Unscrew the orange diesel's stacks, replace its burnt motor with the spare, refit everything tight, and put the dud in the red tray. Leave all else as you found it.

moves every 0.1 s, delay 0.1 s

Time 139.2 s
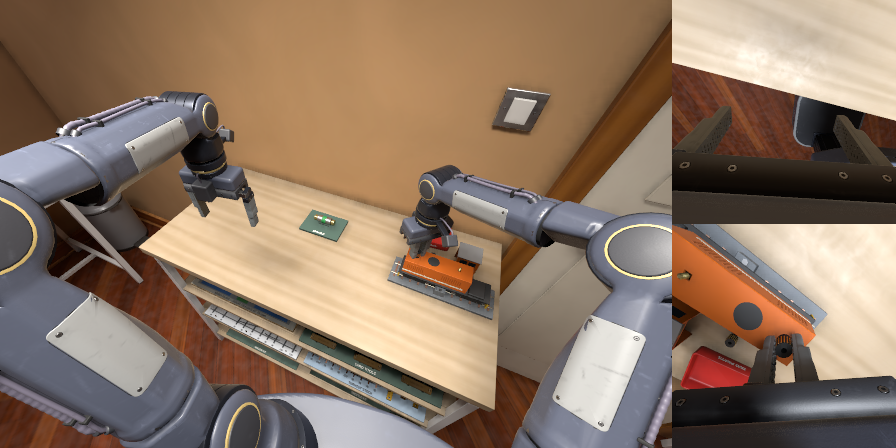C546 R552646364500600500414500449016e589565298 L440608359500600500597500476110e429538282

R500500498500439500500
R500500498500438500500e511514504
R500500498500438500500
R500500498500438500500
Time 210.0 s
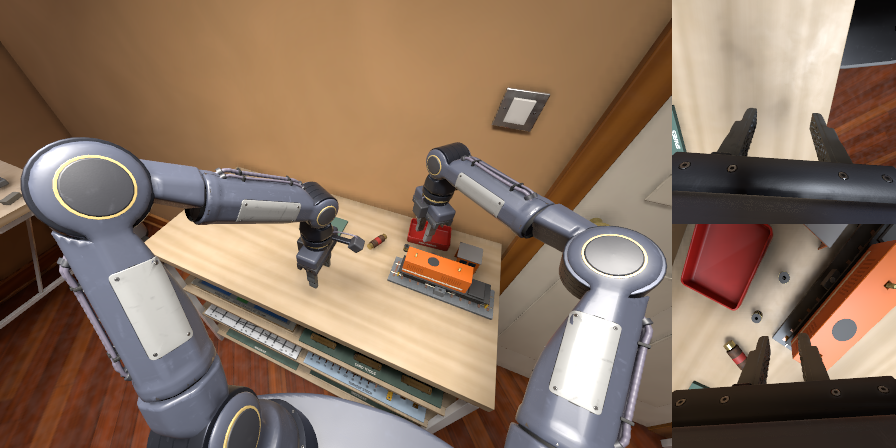C546 R556643381500600499547499411030e588582310 L489645347500600500458500409057e436545306

R492540522501453500500
R495540514501459500500
R497533507501471500500
R499523502501482500500
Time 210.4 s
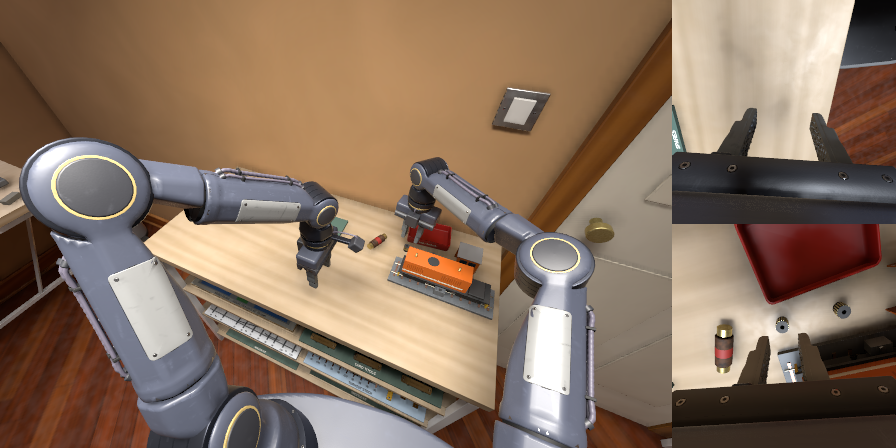C546 R554659388500600500587500451030e584593316 L489644347500600500458500409057e436545306

R500511500501492500500
hold
hold
hold
R500507499
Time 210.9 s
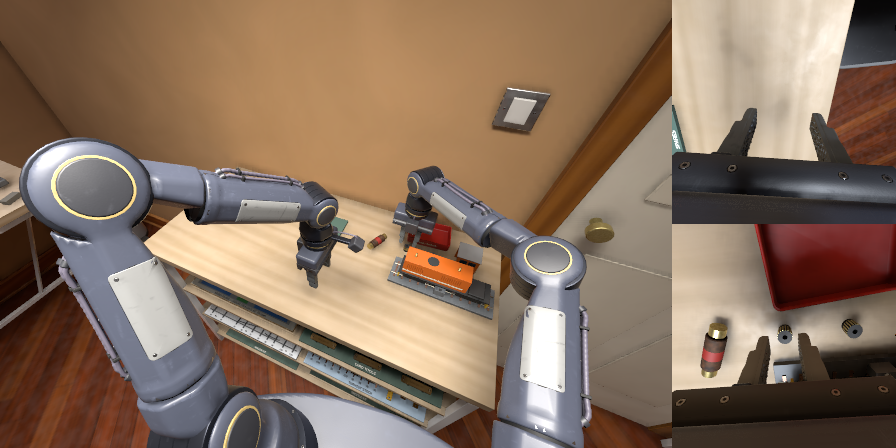C546 R554662388500600500591500458030e585595316 L489644347500600500458500409057e436545306

R500515498
R501518498
R501514499
R500508499
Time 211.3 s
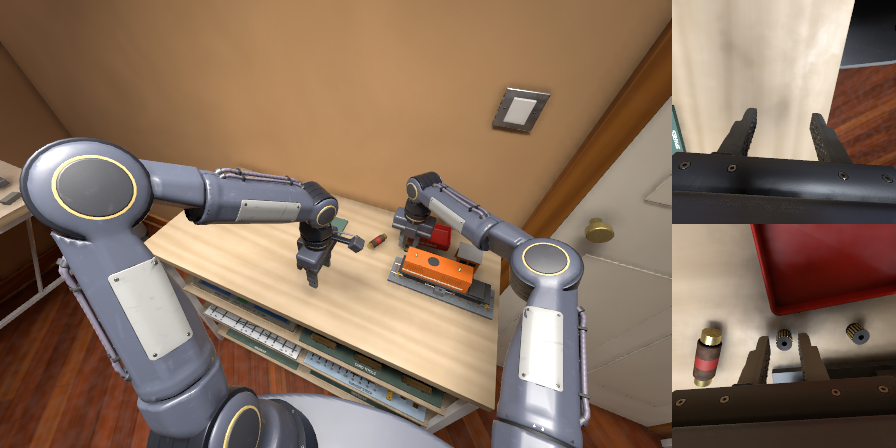C546 R554668388500600500591500458030e585597317 L489644347500600500458500409057e436545306

hold
hold
R500498499500500500480
hold
hold
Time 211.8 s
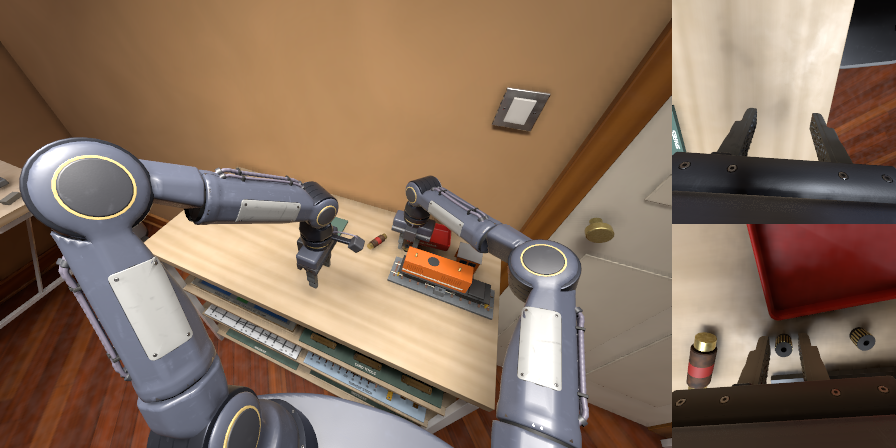C546 R554669388500600500591500458030e585598317 L489645347500600500458500409057e436545306

hold
hold
hold
hold
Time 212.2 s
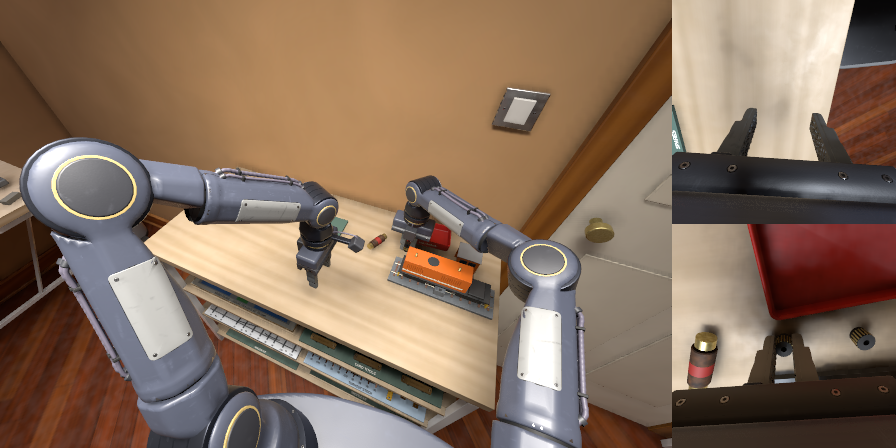C546 R554669388500600500591500458016e585598317 L489644347500600500458500409057e436545306

hold
R500487499500497500500e500499500
R500473498500493500500e500492498
R499459493500487500500e502482494
R498451486500481500500e506476490
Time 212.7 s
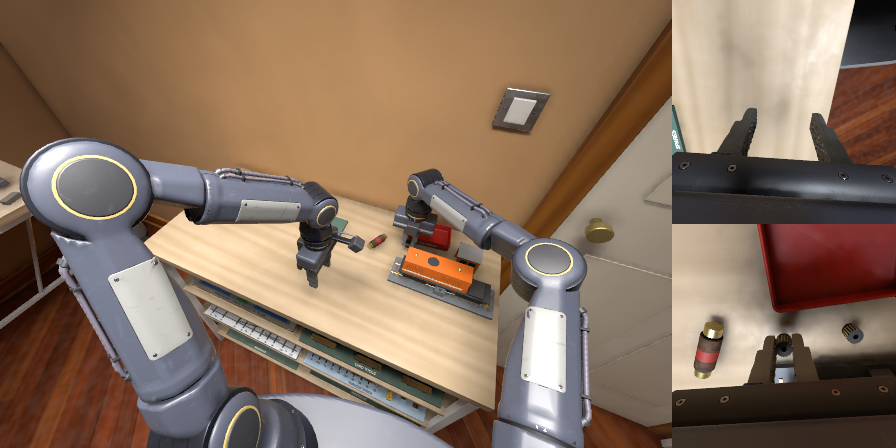C546 R554660387500600500595500468016e586594315 L489645347500600500458500409057e436545306

R498451476500477500500
R498458467500476500500 L500500499
R498469460499478500500
R497481458499482500500
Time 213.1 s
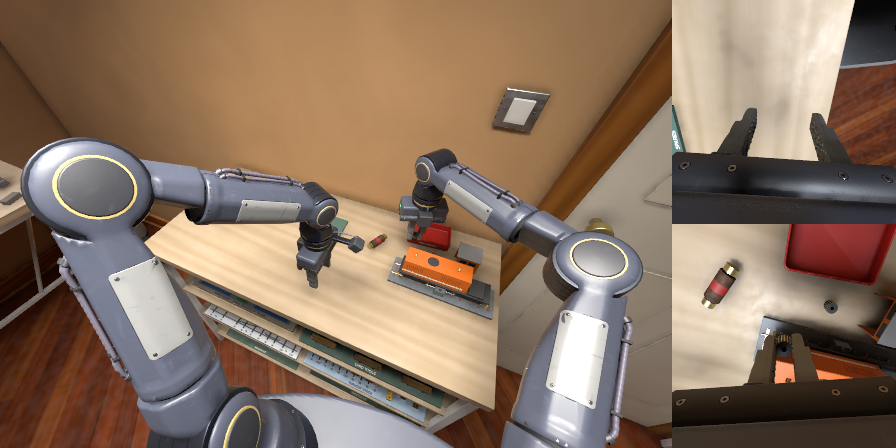C546 R553642374500600501600500501016e593582307 L489645347500600500458500409057e436545306

R498493465499487500500
R498501476499492500500
R499503487
R499501495500499501500
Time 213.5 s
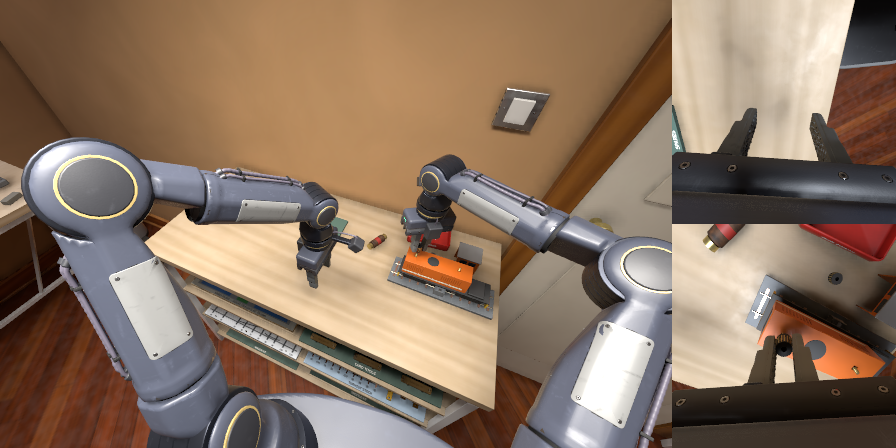C546 R552641364501600500599499514016e598578301 L489645347500600500458500409057e436545306

hold
hold
hold
R500501500
R500502500
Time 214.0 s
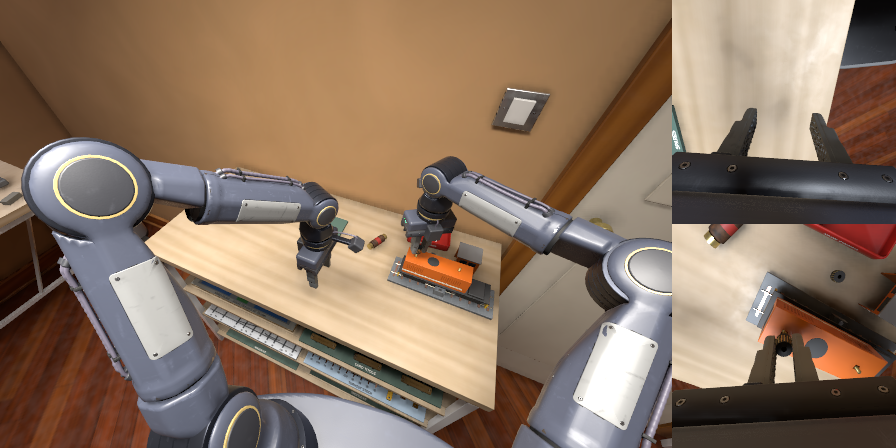C546 R552641364500600500599500514016e599578301 L489645347500600500458500409057e436545306

R500504499
R500504499e502506502
R501505499
R500505499
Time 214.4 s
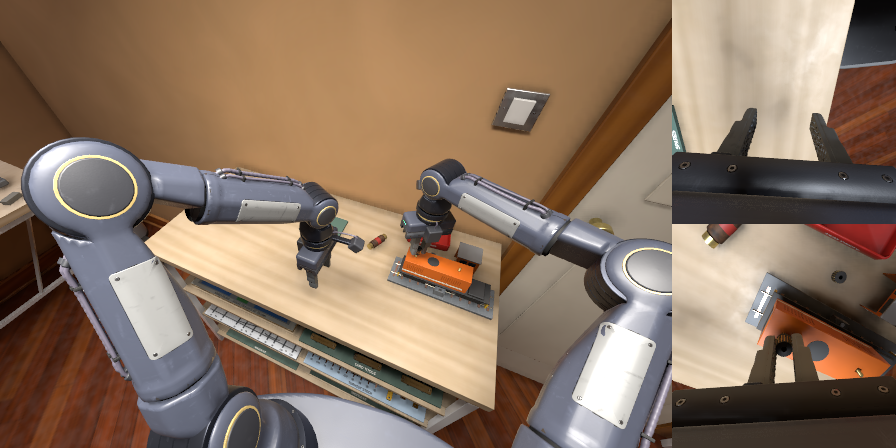C546 R552643364500600500599500514016e599579302 L489645347500600500458500409057e436545306

R499505499
R499505499
R500503499
R500501499
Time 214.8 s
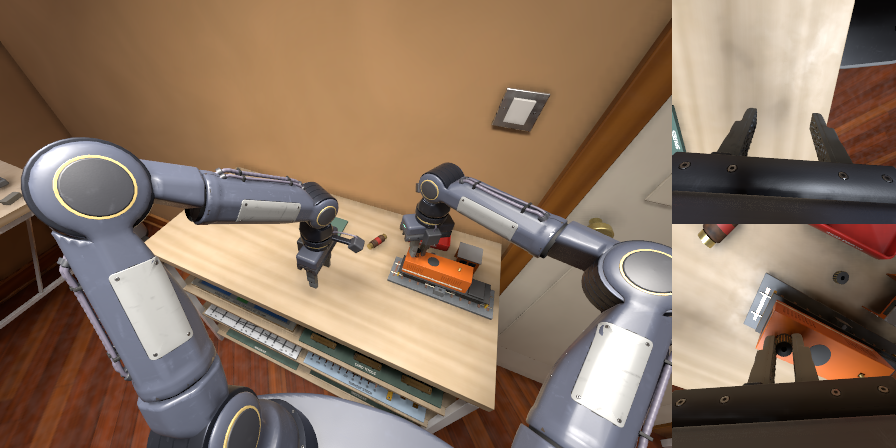C546 R552645364500600500599500514016e599580302 L489645347500600500458500409057e436545306

hold
hold
R500501499500525500500
R500501499500550500500
R500501499500561500500e494490498
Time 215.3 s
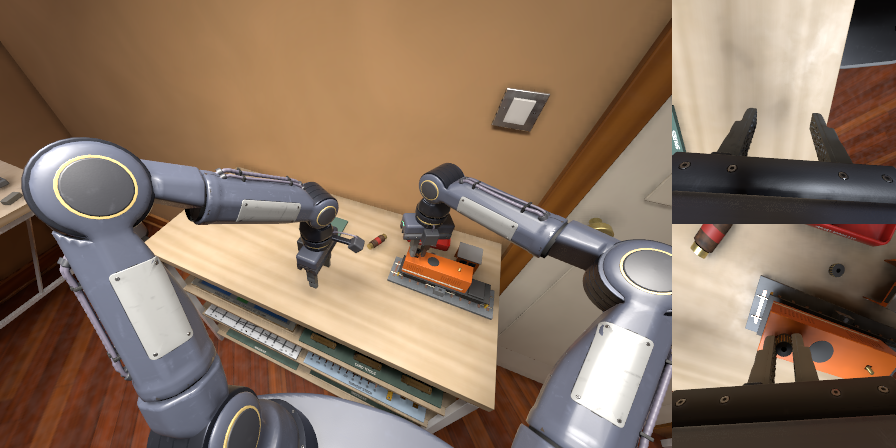C546 R552645364500600500598500480016e598578301 L489645347500600500458500409057e436545306

R500501499500562500500
R500501499500561500500
R500501499500563500500e492489498
R500501499500563500500
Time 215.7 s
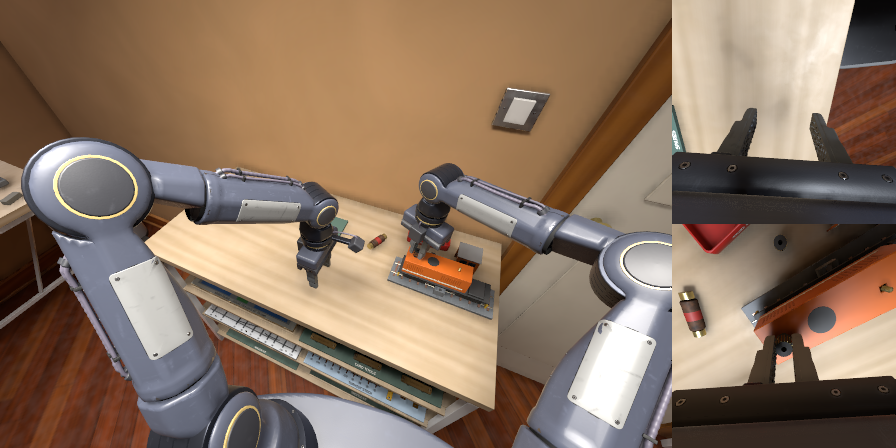C546 R552645364500600500547500412016e595573300 L489645347500600500458500409057e436545306

R500501499500563500500
R500501499500562500500e492491499
R500501499500562500500
R500501499500562500500
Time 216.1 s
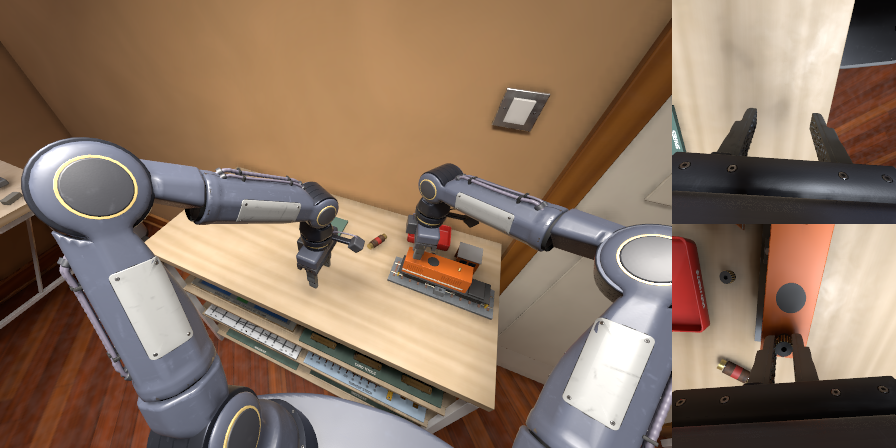C546 R552645364500600500459500409016e592568299 L489645347500600500458500409057e436545306

R500501499500562500500
R500501499500563500500e490491498
R500501498500561500500
R500501498500562500500
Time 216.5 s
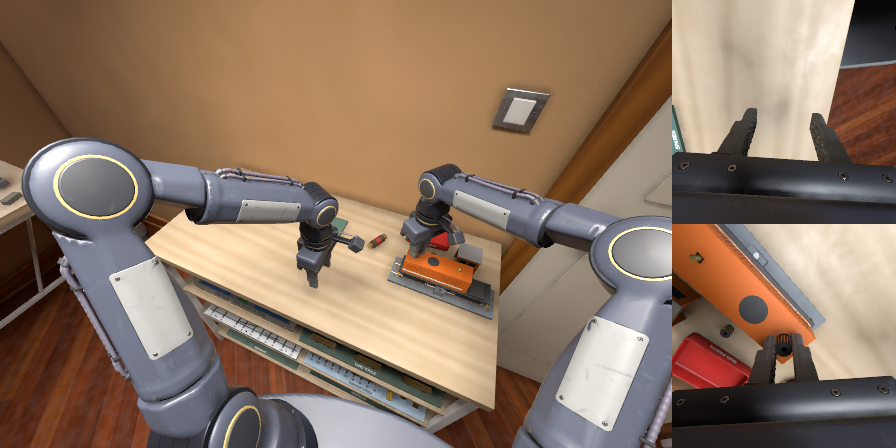C546 R552645364500600500403500475016e587563298 L489645347500600500458500409057e436545306

R500501498500562500500
R500501498500561500500e489493499
R500501498500561500500
R500501498500563500500
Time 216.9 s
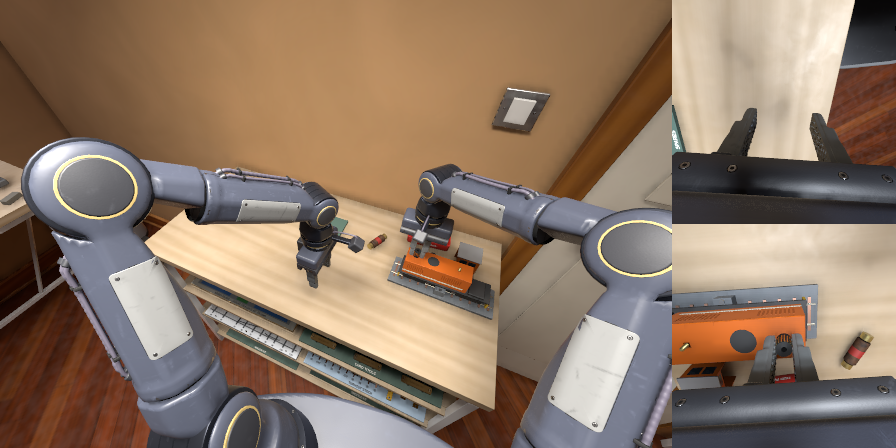C546 R552645364500600500420500560016e582559297 L489645347500600500458500409057e436545306

R500501498500562500500
R500501499500562500500
R500501499500559500510e488495500
R500501499500536500507
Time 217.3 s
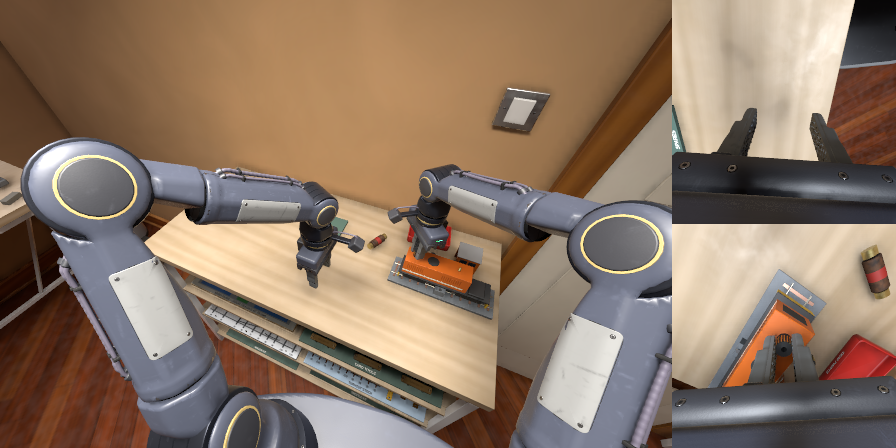C546 R552645364500600500496500600016e576556296 L489645347500600500458500409057e436545306

R500501499500514500500
hold
R500500499
hold
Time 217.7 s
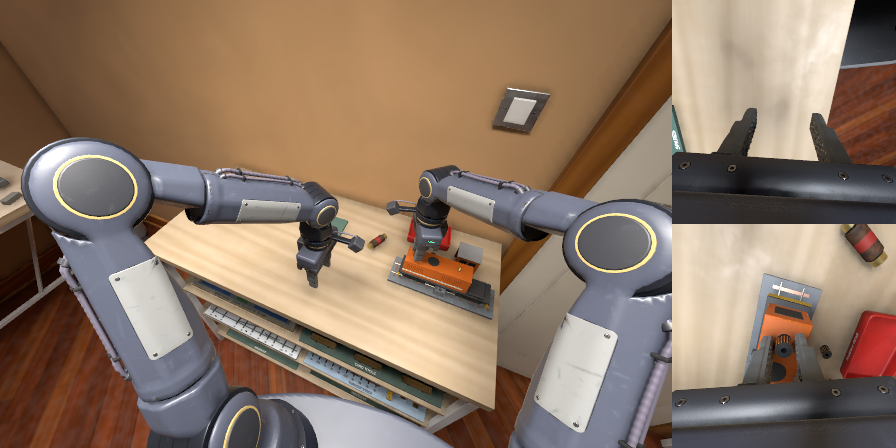C546 R552645364500600500508500600023e576556296 L489645347500600500458500409057e436545306

R500498499500496500500
R499499499500476500500
R500500499500455500500
R500500499500444500500
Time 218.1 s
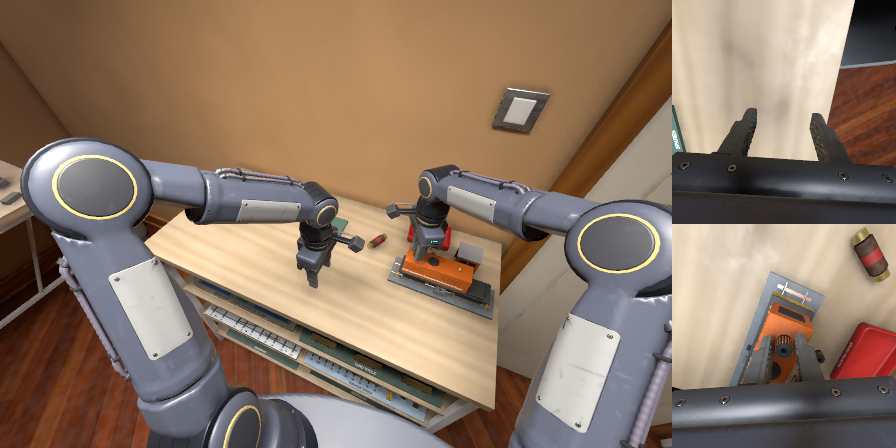C546 R552645364500600500476500597023e577557296 L489645347500600500458500409057e436545306

R500499499500441500500
R500499499500441500500e515510503
R500500499500442500500
R501500499500442500500
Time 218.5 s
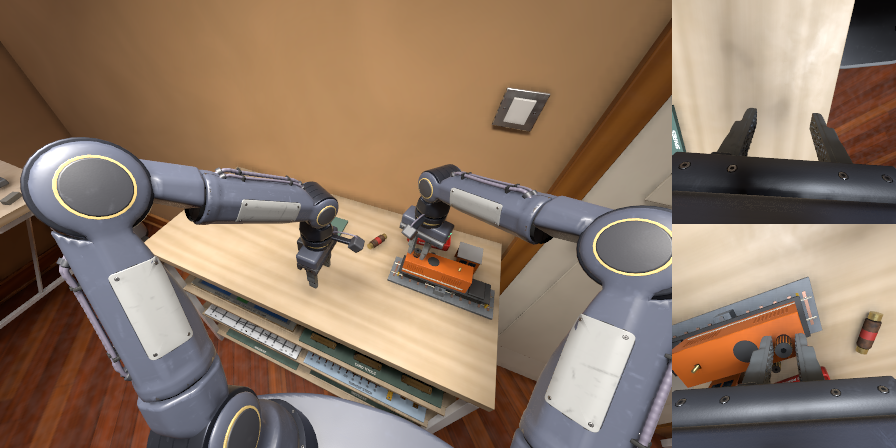C546 R552645364500600500410500544023e583560297 L489645347500600500458500409057e436545306

R500499499500442500500
R500499499500442500500e513511503
R500500499500441500500
R500500499500441500500
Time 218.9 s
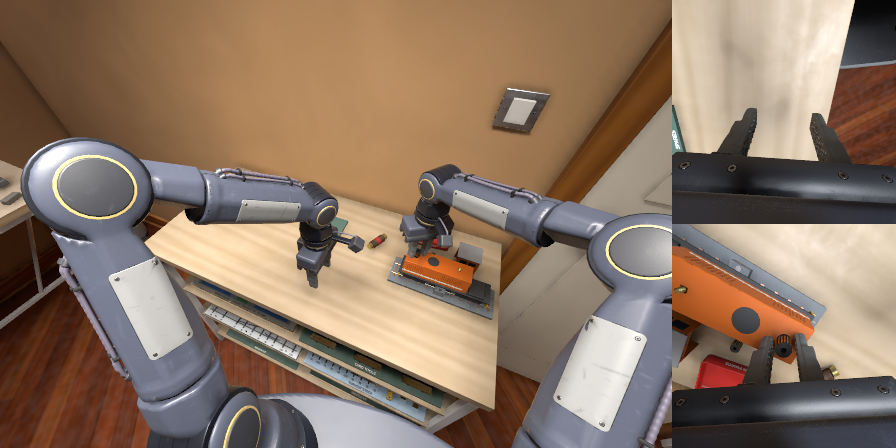C546 R552645364500600500407500462023e588564298 L489645347500600500458500409057e436545306

R500499499500441500500
R500499499500441500500e511513504
R500500499500441500500
R500500499500441500500
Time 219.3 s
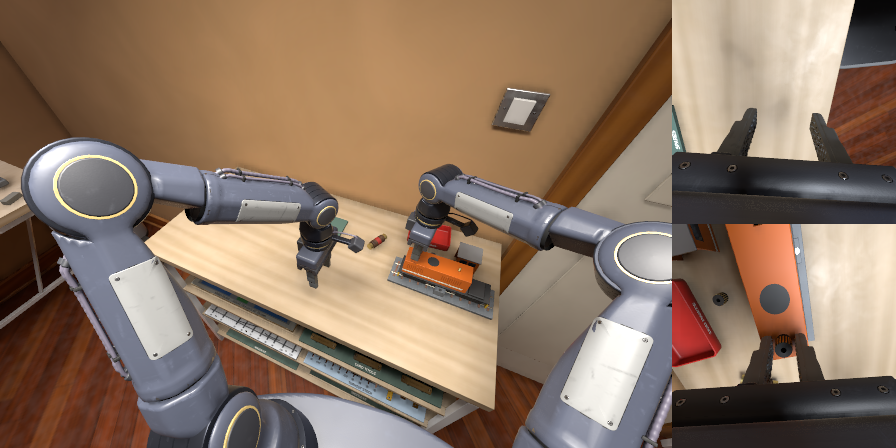C546 R552645364500600500469500405023e593569299 L489645347500600500458500409057e436545306

R500499499500442500500
R500499499500441500500e508513504
R500499499500440500500
R500500499500442500500
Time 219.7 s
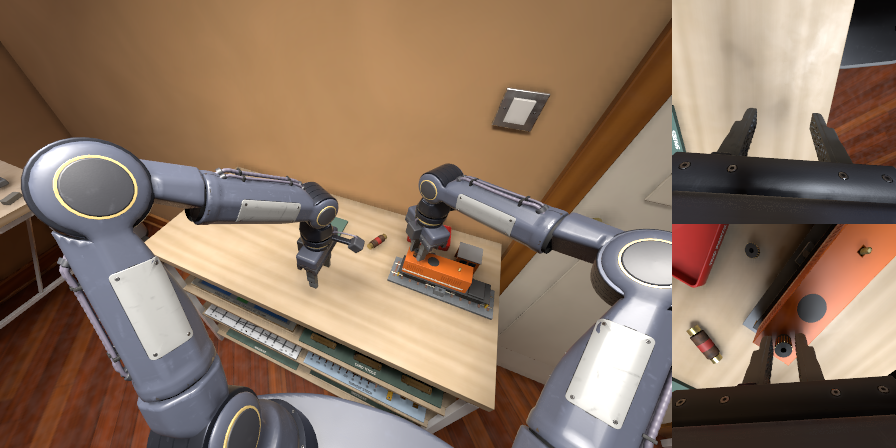C546 R552645364500600500551500414023e596574300 L489645347500600500458500409057e436545306

R500499499501441500500e508513503
R499500499501441500500
R500500499500445500486
R500499499500465500500
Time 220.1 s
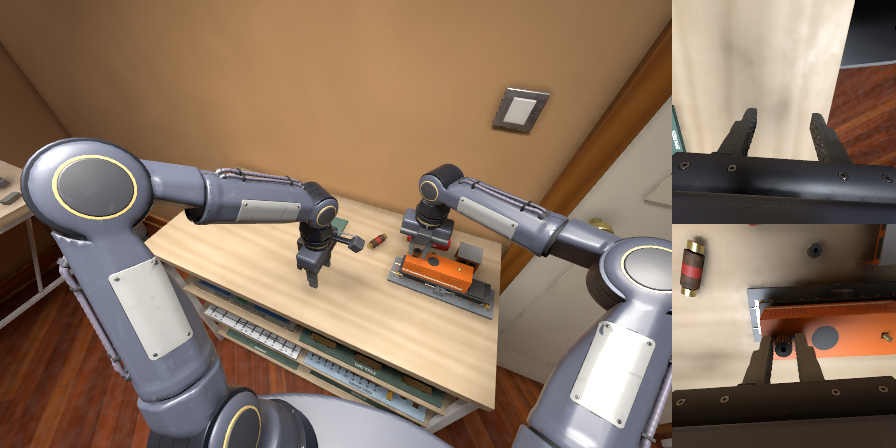C546 R552645364500600500598500480023e598578301 L489645347500600500458500409057e436545306

R500499499500486500500
hold
hold
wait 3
R500499499500525500500e498498500
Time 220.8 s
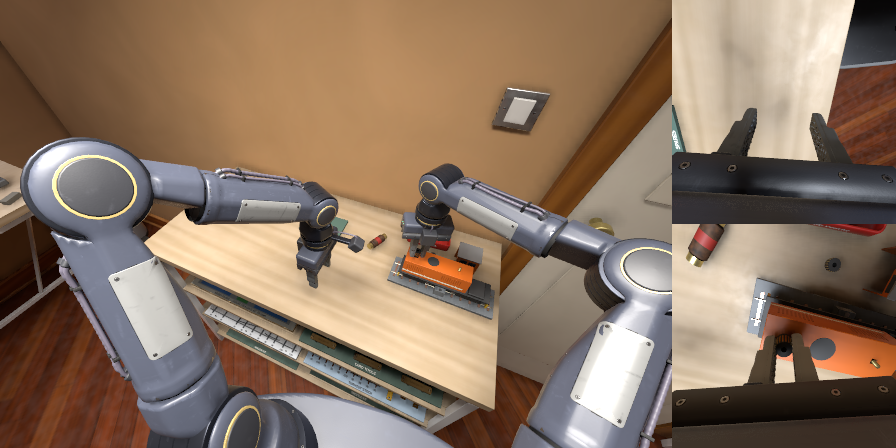C546 R552645364500600500600500492016e599578301 L489645347500600500458500409057e436545306

R500499499500550500500
R500499499500560500500
R500499499500562500500e493490499
R500499499500562500500
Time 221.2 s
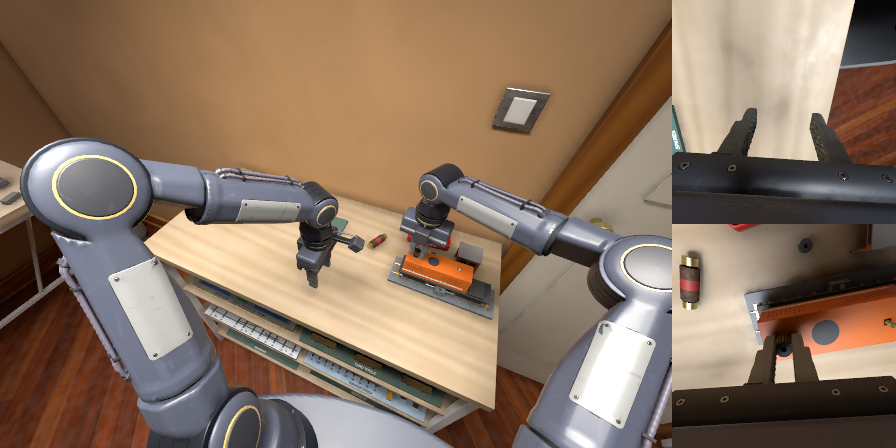C546 R552645364500600500573500431016e597574300 L489645347500600500458500409057e436545306

R500499499500562500500
R500499499500562500500
R500499499500561500500e492490498
R500499499500561500500
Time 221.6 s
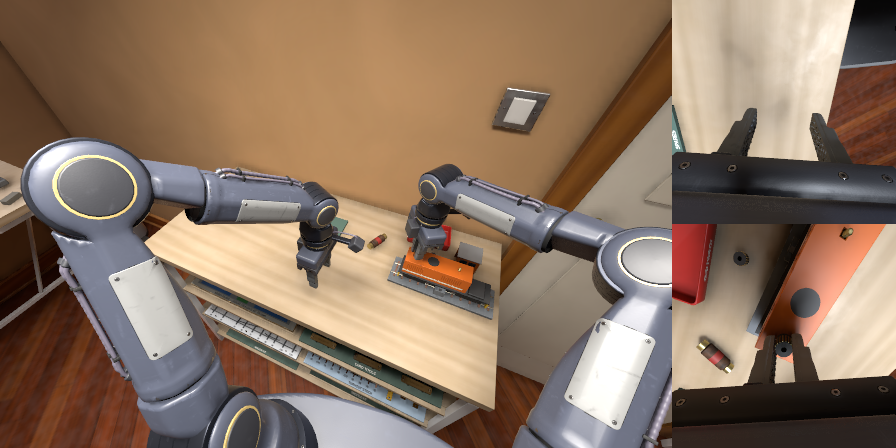C546 R552645364500600500491500400016e593569299 L489645347500600500458500409057e436545306

R500499499500561500500
R500499498500562500500
R500499498500561500500e490491498
R500499498500562500500
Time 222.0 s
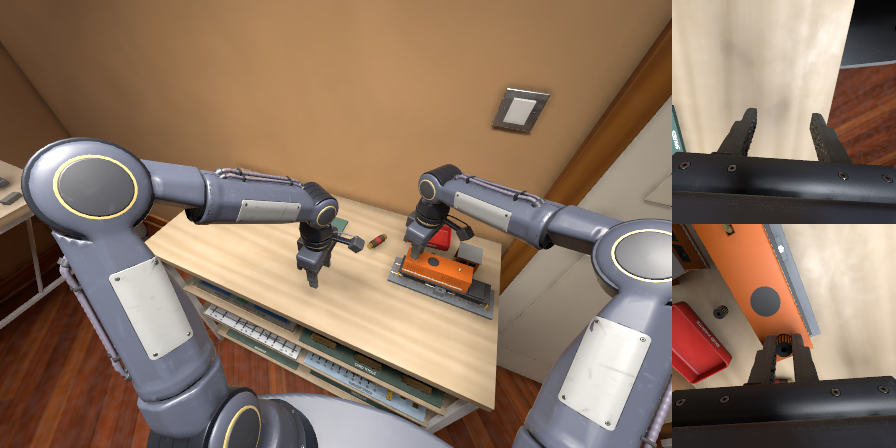C546 R552645364500600500416500445016e588564298 L489645347500600500458500409057e436545306

R500499498500561500500
R500499498500561500500
R500499498500561500500e489493499
R500499498500561500500
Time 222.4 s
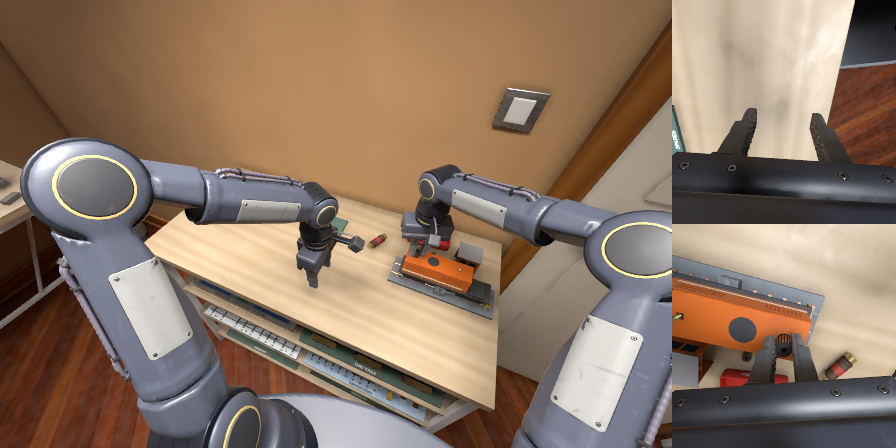C546 R552645364500600500405500530016e583560297 L489645347500600500458500409057e436545306

R500499498500562500500
R500499498500562500500
R500499498500562500500e488493499
R499499498500561500500
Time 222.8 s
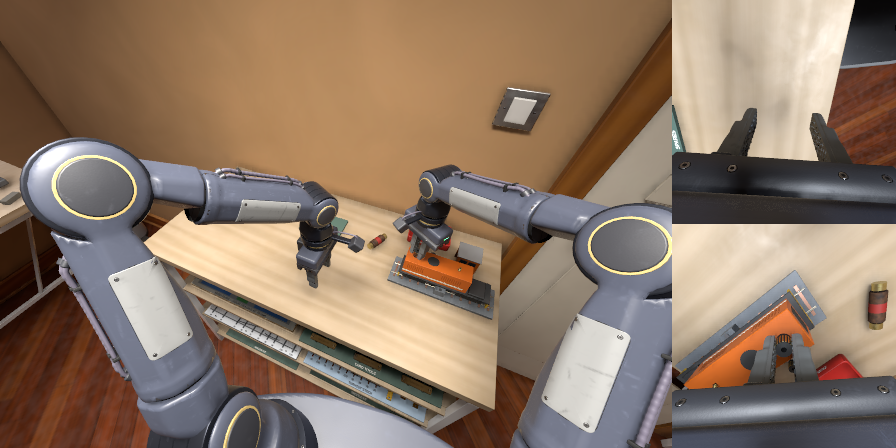C546 R552645364500600500464500593016e578557296 L489644347500600500458500409057e436545306

R499499499500558500510
R499499499500537500507
R500499499500513500500
hold
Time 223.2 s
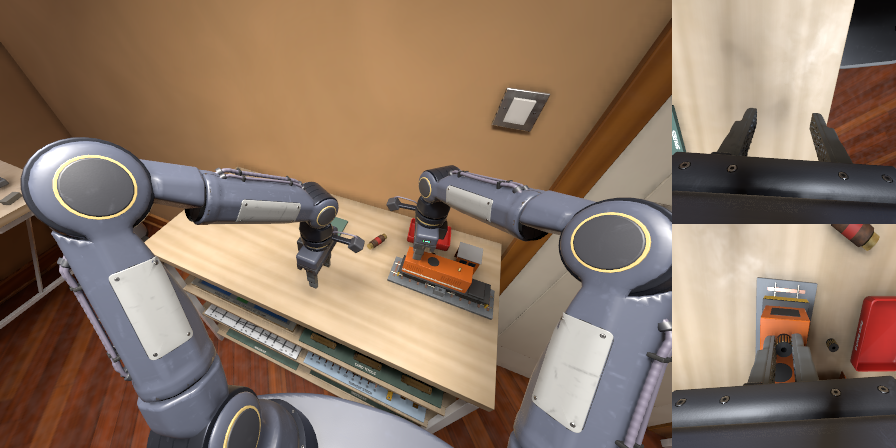C546 R552645364500600500529500596024e574555296 L489645347500600500458500409057e436545306

R500499499500496500500
R500499499500476500500
R500500499500455500500
R500500499500444500500e515509502
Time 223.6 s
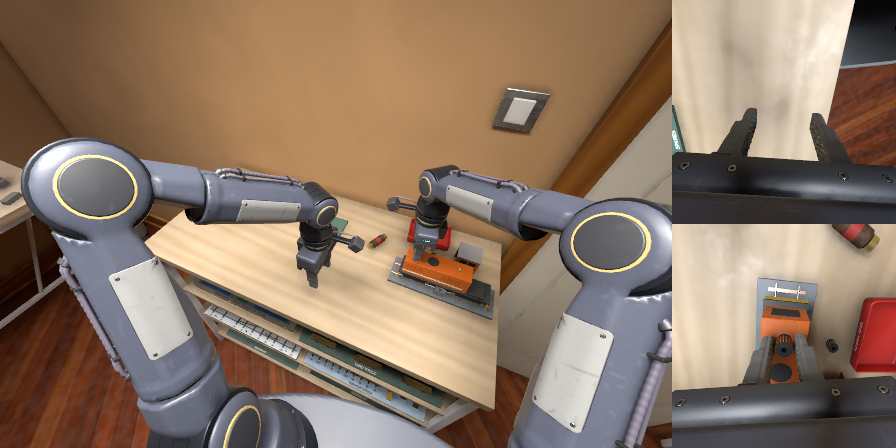C546 R552645364500600500507500600023e576556296 L489645347500600500458500409057e436545306

R500499499500441500500
R500499499500441500500
R500499499500441500500
R500500499500441500500e514510503
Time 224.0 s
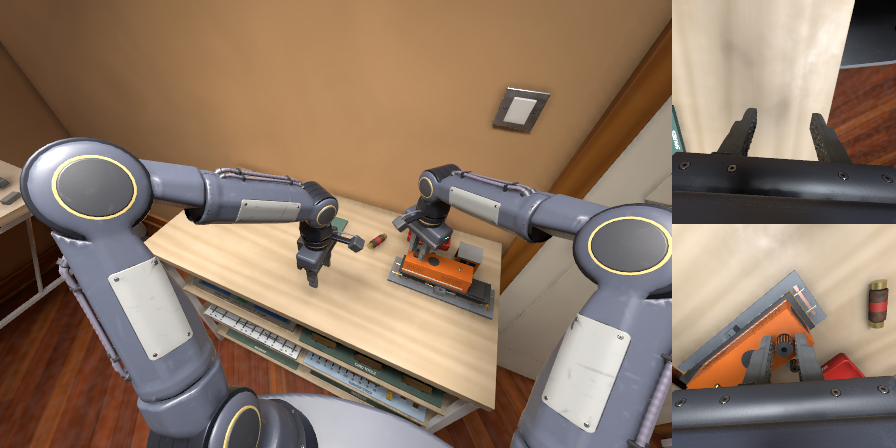C546 R552645364500600500430500572023e581559297 L489644347500600500458500409057e436545306

R500500499500441500500
R500500499500441500500
R500499499500441500500
R500499499500442500500e513512504
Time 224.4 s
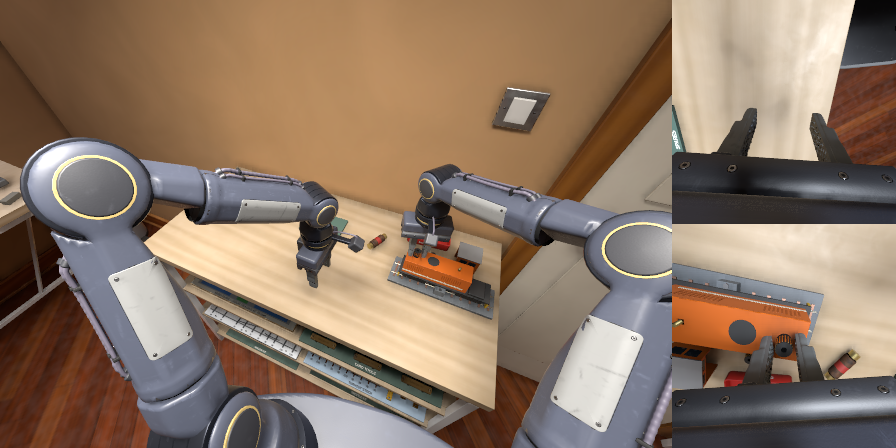C546 R552645364500600500400500493023e587563297 L489645347500600500458500409057e436545306

R500499499500441500500
R500500499500441500500
R499500499500441500500
R500499499500442500500
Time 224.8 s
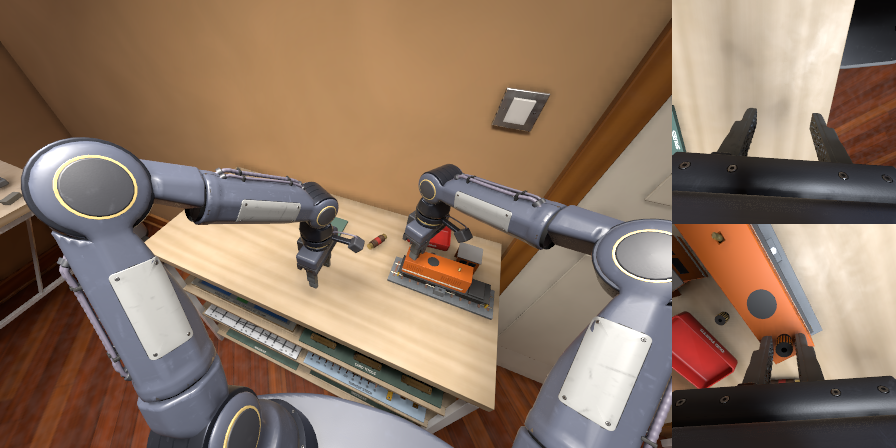C546 R552645364500600500440500420023e591568299 L489645347500600500458500409057e436545306

R500499499500441500500e510513504
R500500499500442500500
R500500499500441500500
R500499499500441500500e508513503
